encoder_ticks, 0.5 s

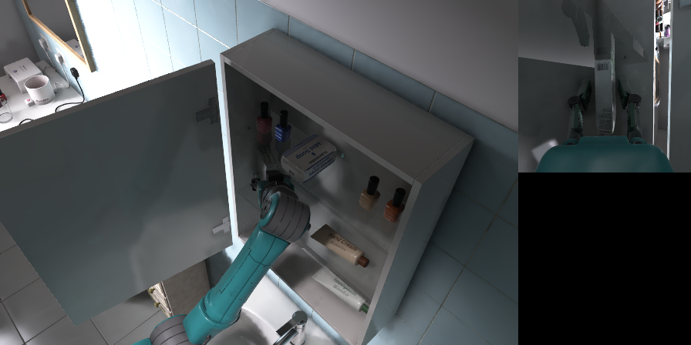R joints 17 83 65 59 -106 -32, 1080 -35 1438, 50 71 -50, -82 57 0, 46. Camera 607 -542 2203, 45 51 -73, 74 -67 -1
2239,2989,2792,2718,837,1685,46

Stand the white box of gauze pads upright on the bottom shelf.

2239,2991,2789,2717,838,1684,24
